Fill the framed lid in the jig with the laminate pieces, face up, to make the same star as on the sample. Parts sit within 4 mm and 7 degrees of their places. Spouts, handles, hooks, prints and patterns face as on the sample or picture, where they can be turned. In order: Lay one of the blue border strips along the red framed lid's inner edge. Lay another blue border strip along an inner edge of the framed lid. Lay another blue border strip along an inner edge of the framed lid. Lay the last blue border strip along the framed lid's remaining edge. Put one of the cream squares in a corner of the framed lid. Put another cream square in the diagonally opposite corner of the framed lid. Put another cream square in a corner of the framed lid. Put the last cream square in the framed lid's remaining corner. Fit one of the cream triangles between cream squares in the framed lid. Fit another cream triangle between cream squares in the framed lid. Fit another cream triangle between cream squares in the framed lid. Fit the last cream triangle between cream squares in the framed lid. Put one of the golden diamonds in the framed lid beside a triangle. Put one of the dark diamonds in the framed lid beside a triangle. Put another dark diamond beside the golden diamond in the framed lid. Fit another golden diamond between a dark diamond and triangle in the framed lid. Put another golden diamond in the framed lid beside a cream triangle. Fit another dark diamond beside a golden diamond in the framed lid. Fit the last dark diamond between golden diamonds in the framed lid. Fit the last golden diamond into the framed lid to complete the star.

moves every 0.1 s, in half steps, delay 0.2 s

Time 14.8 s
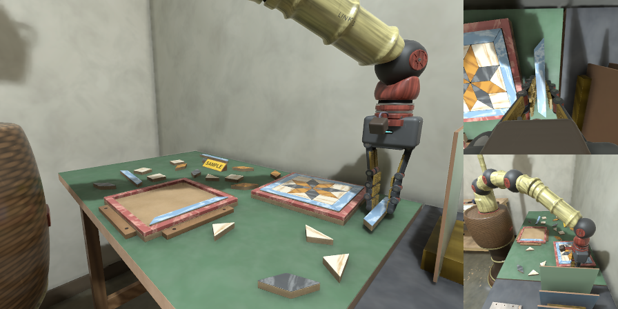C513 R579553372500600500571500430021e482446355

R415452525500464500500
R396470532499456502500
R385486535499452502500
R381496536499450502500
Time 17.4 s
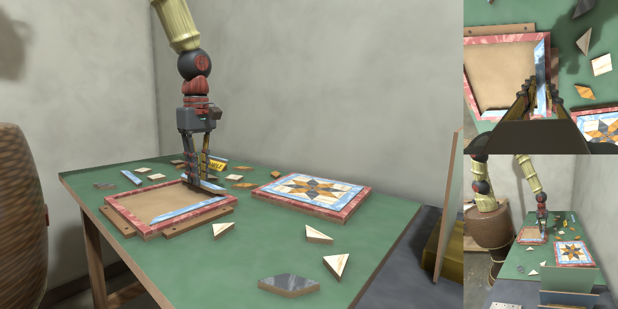C513 R478549404500600500573500568021e434389375

hold
hold
hold
R498498499
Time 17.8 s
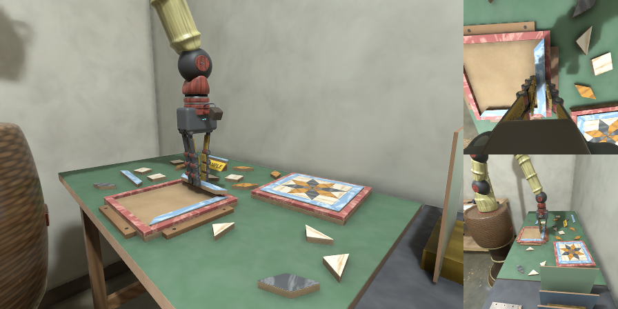C513 R478550403500600500573500568021e434389375

R500502500500498500500
R501506498500496500500
R499504498
R499502498
R499502498
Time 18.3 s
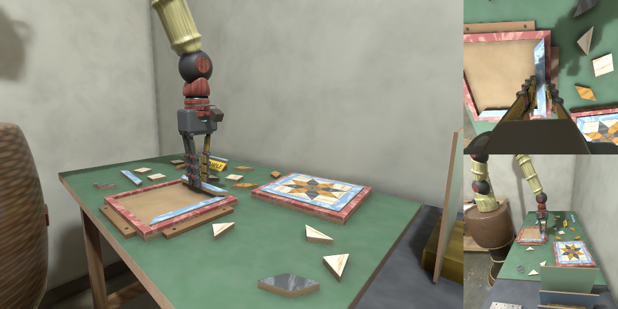C513 R478551404500600500572500569021e435390375

R499502496
R499502496
R499504498
R498504499
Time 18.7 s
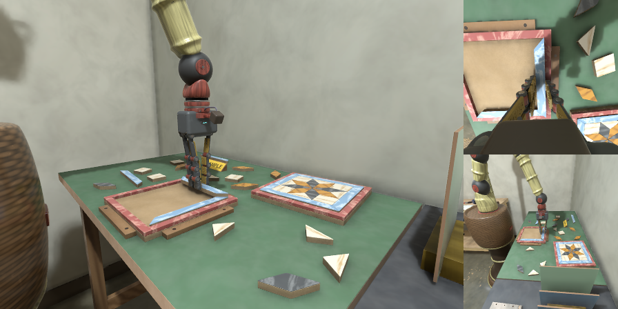C513 R479552403500600500572500569021e435391375

R500502500
hold
hold
hold
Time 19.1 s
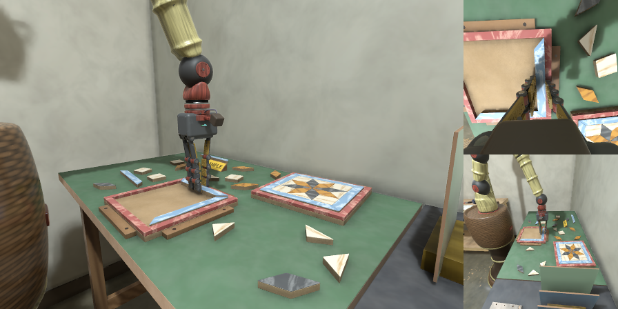C513 R479553403500600500572500569021e436392376

R499498498500500500513
hold
hold
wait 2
R500498500
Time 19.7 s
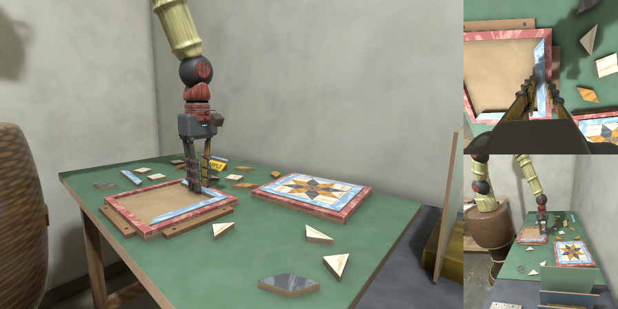C513 R479553403500600500572500569023e436392376

R500494500
R499486498
R498474506
R499464520
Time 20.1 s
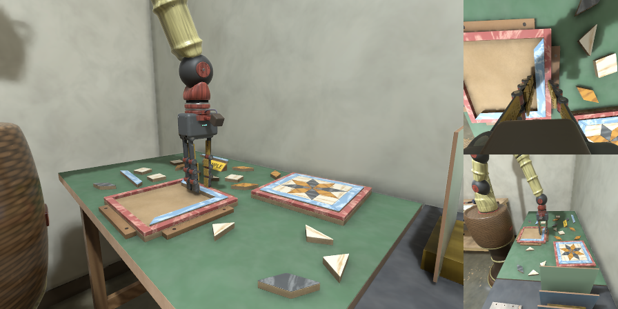C513 R479553403500600500572500569034e436392376

R498460545
R499462572
R499472595
R501486612
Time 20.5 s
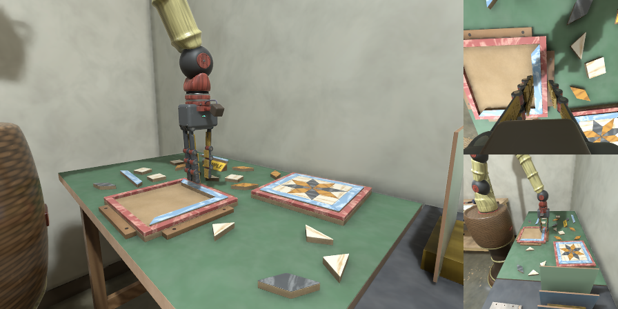C513 R479547408500600500572500569034e433388377

R501494620
R499496620
R499496620502502501500
R499496620
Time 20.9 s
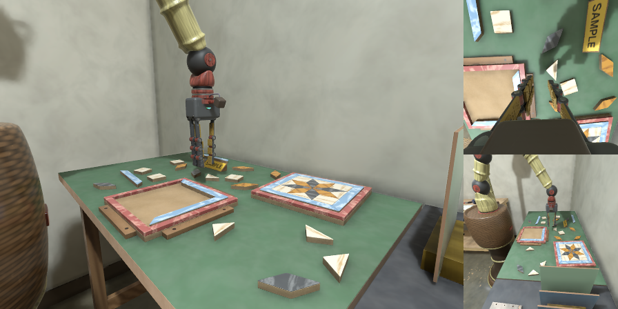C513 R479544428500600499572501569034e431392388

R501496620
R501496620
R501496620
R499498620
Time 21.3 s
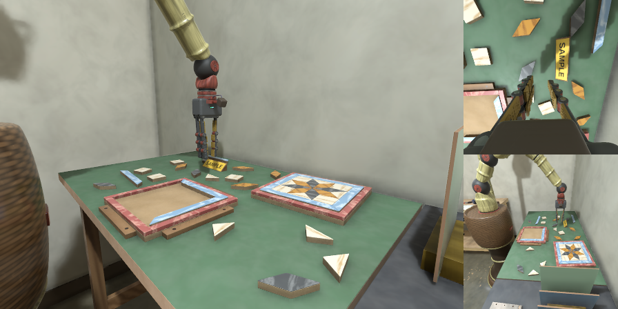C513 R479543459500600498573501569034e430401402

R499504620
R501516618
R501530612
R501538598
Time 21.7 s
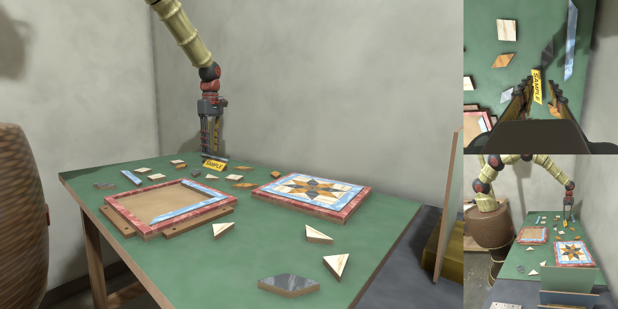C513 R479544486500600498573501569034e430414415

R501536575
R502528548
R502516525504502499500
R500504506
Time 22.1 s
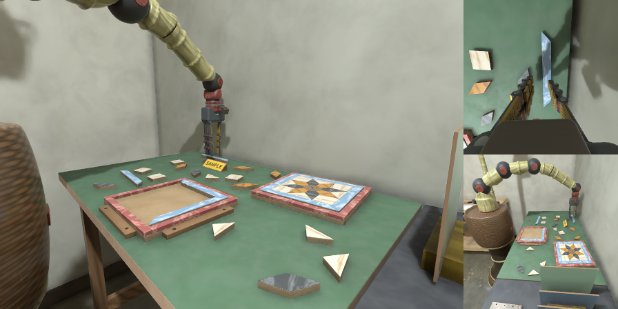C513 R480552508500600498573502569034e430436427

hold
hold
hold
hold
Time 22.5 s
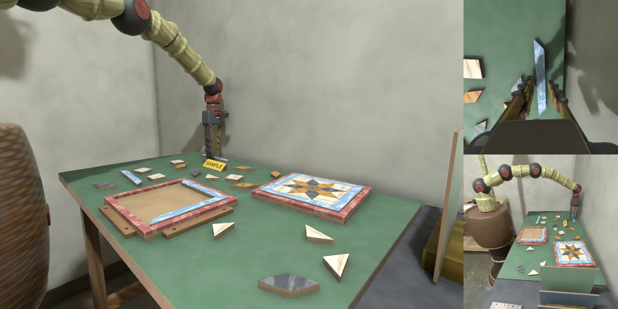C513 R480554511500600499573500568034e430441429

R501506498500500500483
R499512498
R499510498
hold
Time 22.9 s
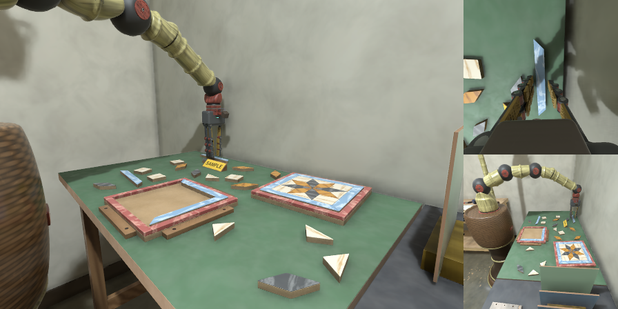C513 R480555512500600500573500568034e430442429

R499494496
hold
hold
hold
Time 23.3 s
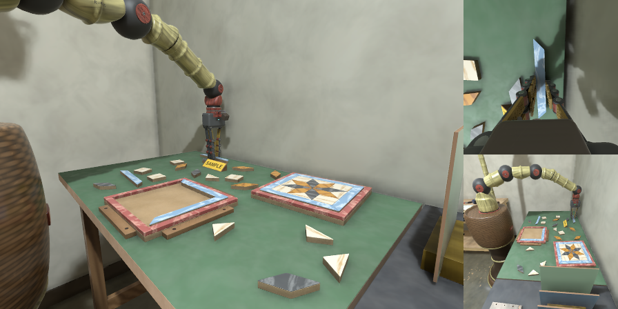C513 R480557512500600499573500568021e430443429

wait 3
R499494496
R499484496
R498472493
R495454480
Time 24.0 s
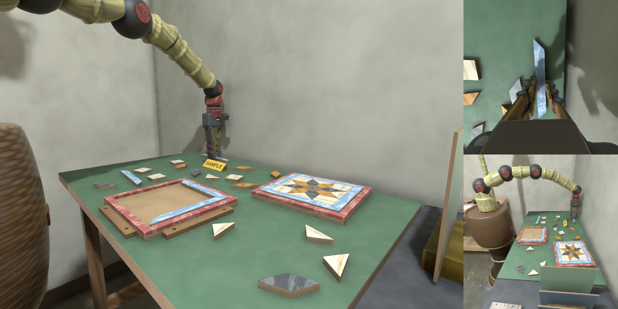C513 R480557512500600499573500568021e430443429

R491446463
R486444438
R479456416
R476472396
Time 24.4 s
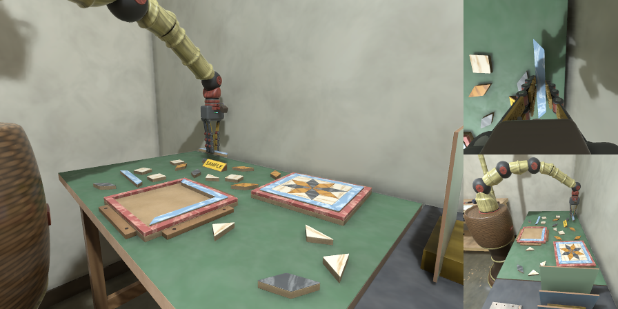C513 R479548507501600500573500568021e429433426

R475486386
R473494383
R471496383
R471498383
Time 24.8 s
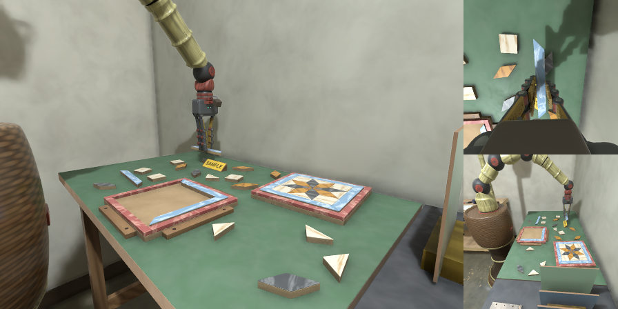C513 R473543484501600501573499568021e426412415

R472498381
R474496381
R471496383
R471498383
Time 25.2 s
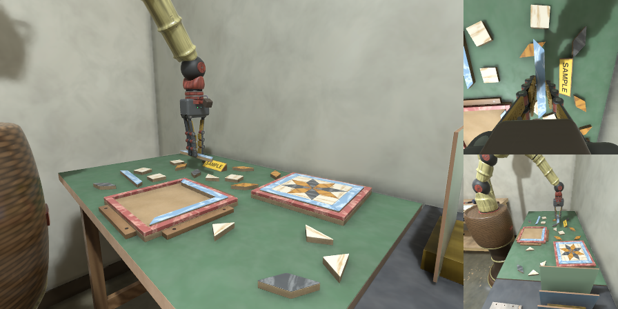C513 R467543459500600500573499568021e424398403

R471498383
R473496383
R474496381
R474498381
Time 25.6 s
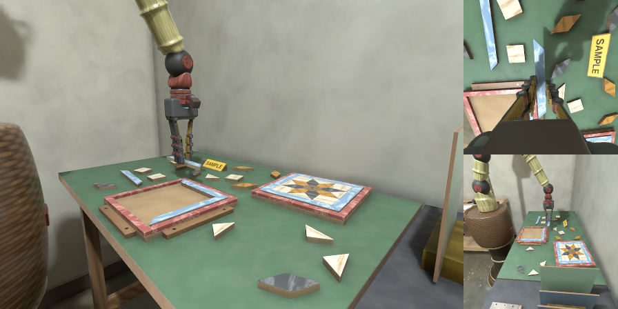C513 R461543434500600501573499568021e421389390

R473498383
R473498383
R471500383
R471506383
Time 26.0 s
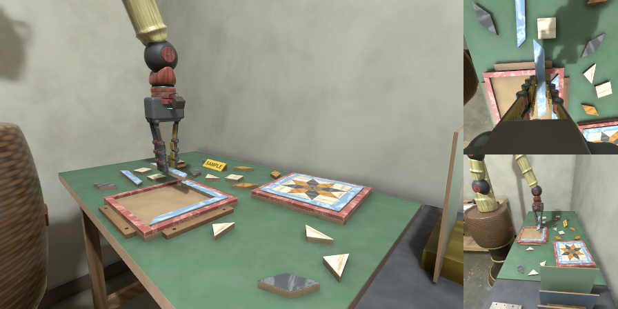C513 R455543409500600501573500568021e419382377

R473512383
R478518397
R482522414
R487518439
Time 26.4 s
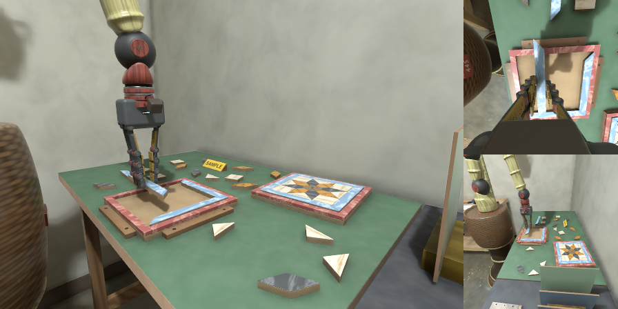C513 R449545387500600501573500568021e418378365

R492512461
R494504482
R497500495
hold
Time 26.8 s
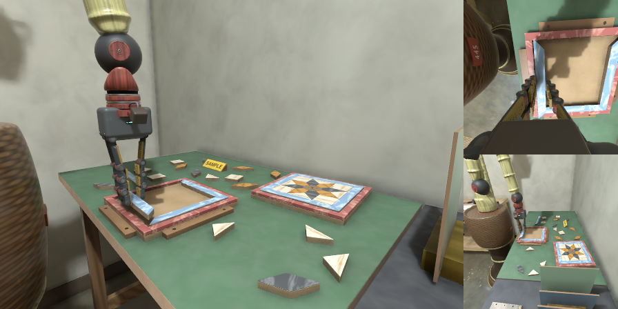C513 R446549373500600500573500568021e420380360

hold
hold
R499502498500498500500
R498506499500496500500
R500506500
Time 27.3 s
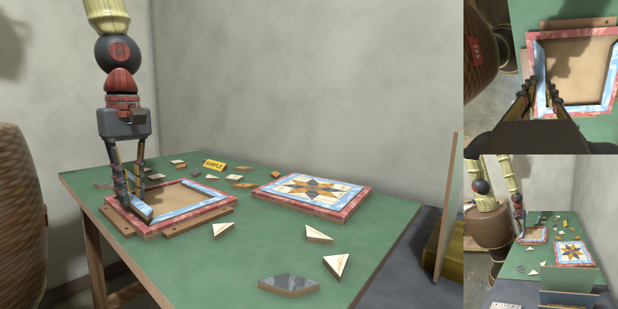C513 R446549373500600500573500568021e421380360

R500502500
R501500498
R501502498
R499504498
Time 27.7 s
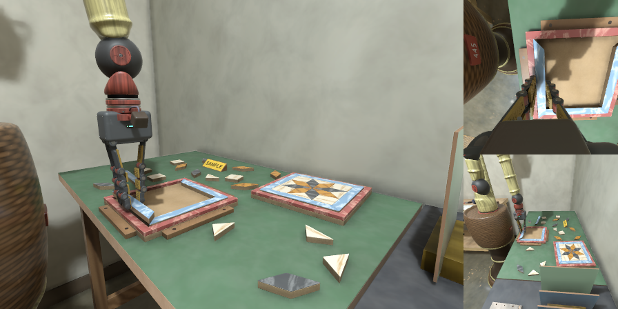C513 R446551373500600500572501569021e422381360

R499504498
R499504498
R499504498
hold
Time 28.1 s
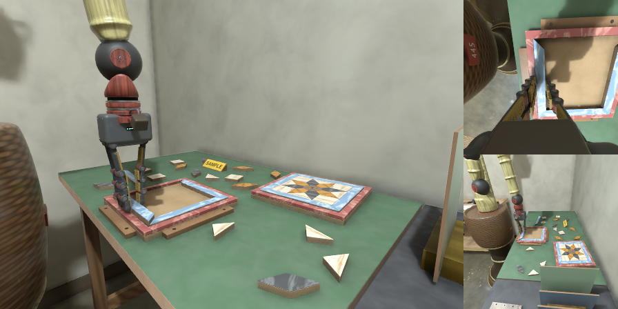C513 R446552373500600500572500569021e423382361

hold
hold
R499498498501500498513
hold
R498498499500500500500
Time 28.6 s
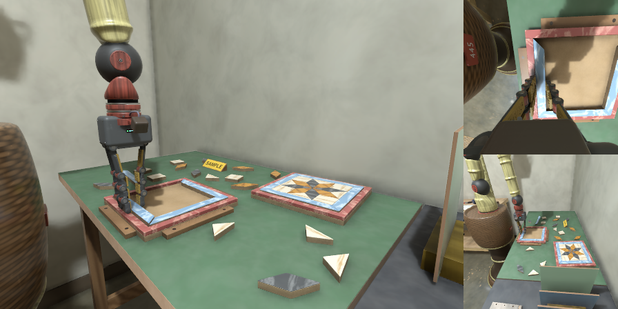C513 R446553373500600500572500569021e424383361

hold
hold
hold
R497498497
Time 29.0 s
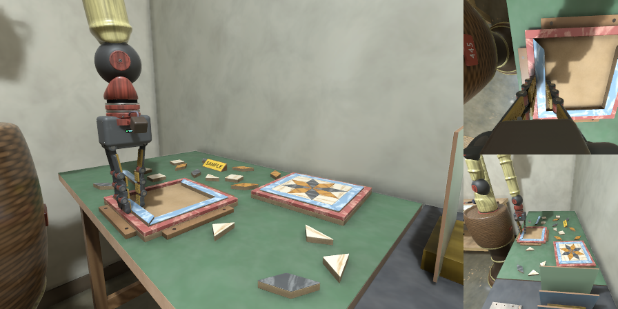C513 R446553373500600500572500569021e423383361

hold
R499494498
R499486498
R497474505
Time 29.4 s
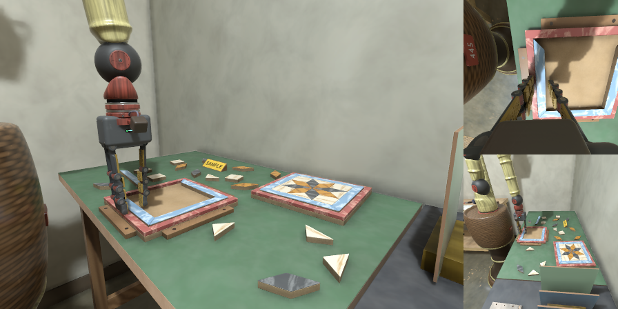C513 R446553373500600500572500569034e423382361

R491464518
R481460540500502500500
R471464563
R464474579500504500500
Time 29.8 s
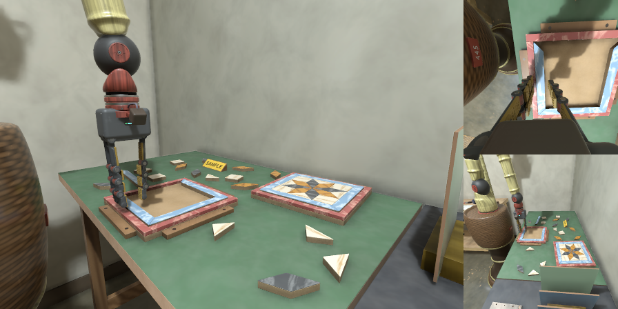C513 R445550374500600500572500569034e419379360

R459486592
R455496600501504502500
R454498602501504502500
R454498602504504501500
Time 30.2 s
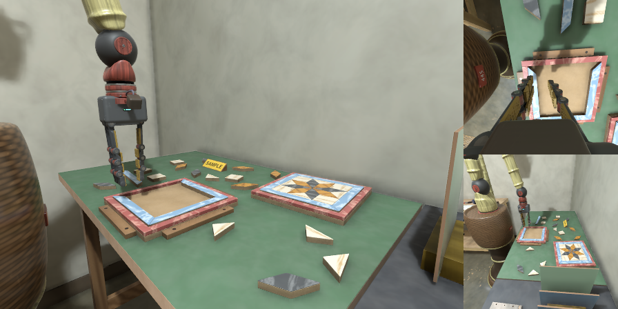C513 R438543391501600499574500567034e410376368

R454498602504504501500
R453506599503504503500
R454518602501504502500
R458532594501504502500
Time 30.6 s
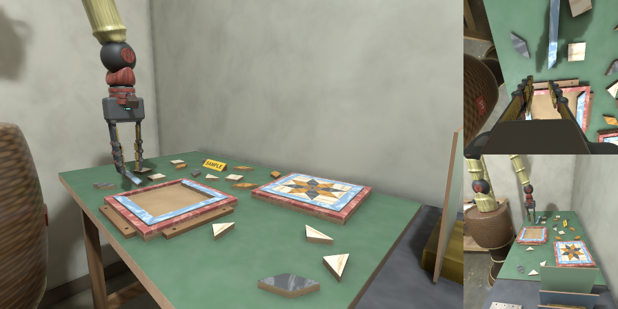C513 R429543413501600499576500565034e404378379

R463538583
R471536561504504501500
R481528540
R489516520
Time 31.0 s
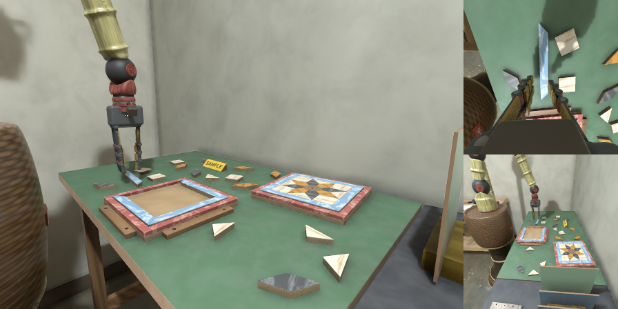C513 R420550433501600498577501563034e401386394

hold
hold
R501498498
hold
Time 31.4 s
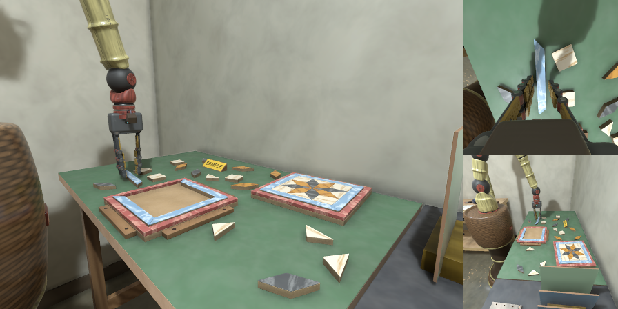C513 R417554439501600499578500562034e400389399

hold
R501506498500500500483
R501512498
R501510498
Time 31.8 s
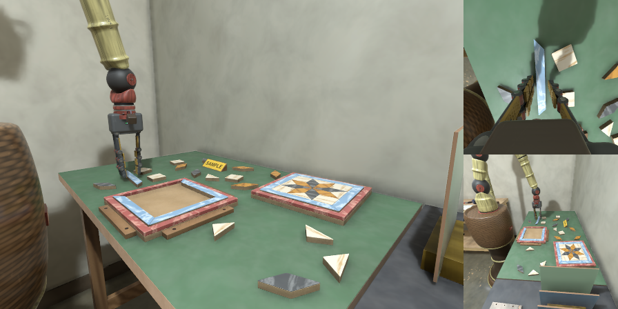C513 R417554439500600500578500562034e400390399

hold
hold
hold
R499496496
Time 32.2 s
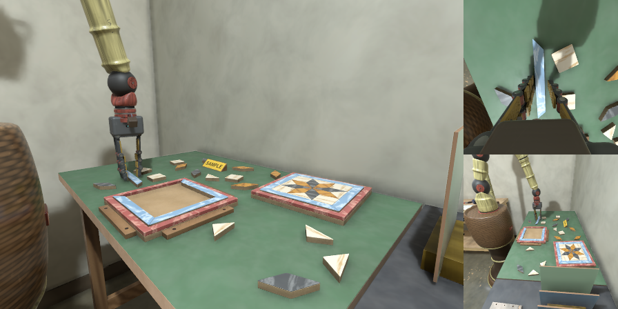C513 R417557440500600499578500562029e401391401

hold
hold
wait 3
R499486498
R501472496
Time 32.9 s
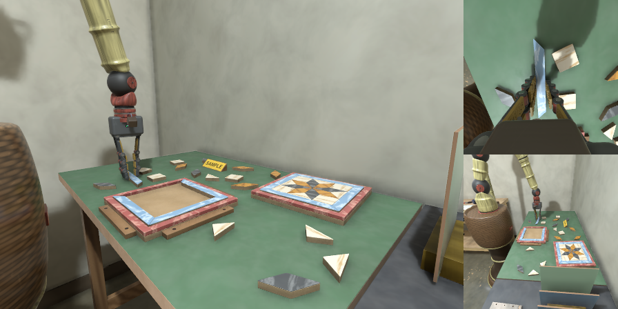C513 R417557439500600499578500562021e401391401

R506458491500508500500
R513448483500520500500
R522450471500532500500
R531458461500544500500
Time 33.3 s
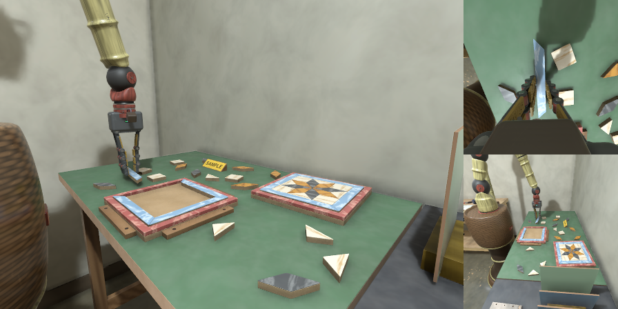C513 R418552439500600500580500560021e400388397

R540474451499554502500
R544488445500562500500
R544496443498564499500
R546496446498564499500
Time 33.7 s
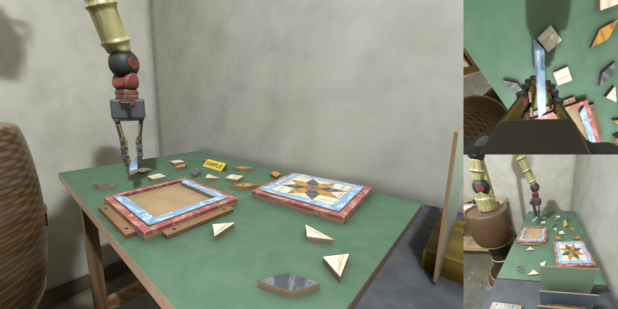C513 R424544431500600500595500533021e402381388

R546498444500564500500
R544500443501564498500
R544504443499564498500
R544512445498562499500
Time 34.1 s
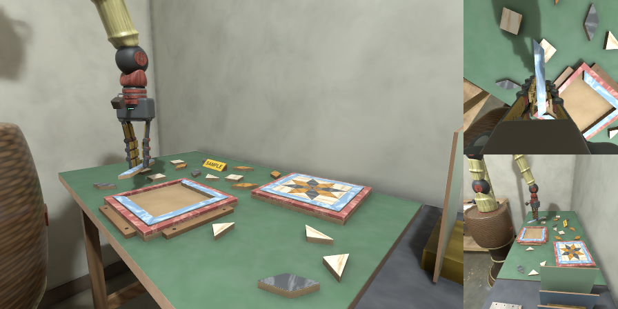C513 R434544420499600500599501485021e408380382

R540520451500556500500
R534520459500546500500
R523516469498532499500
R513510481499520498500
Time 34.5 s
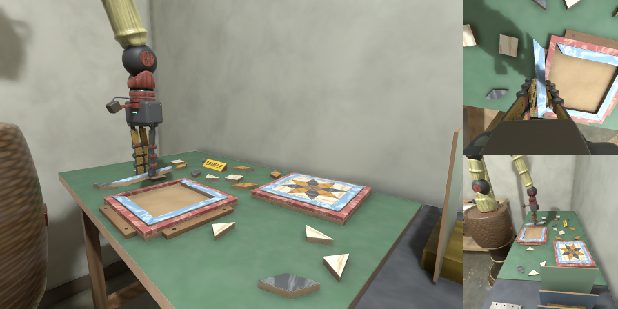C513 R443546408499600500582501442021e414382378

R505504491501510498500
hold
hold
hold
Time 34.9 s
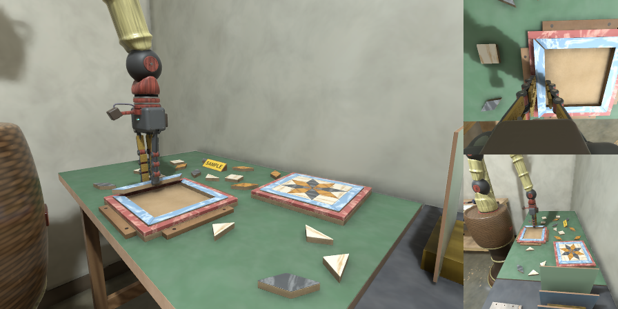C513 R447550404499600500570500429021e418383377

R501500498500500500500
R502504499500502500500
R502504499
R501502498
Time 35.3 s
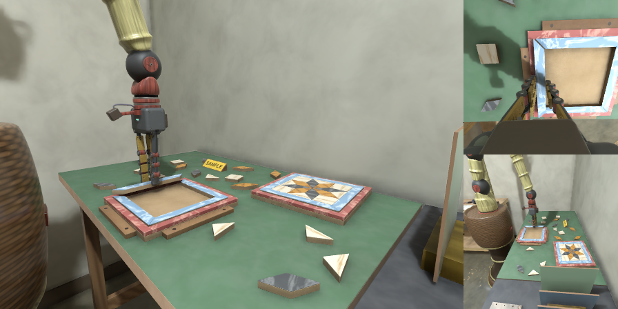C513 R447550404499600500570500429021e418384377

R499502496
R499502496
R501502496
R501504496
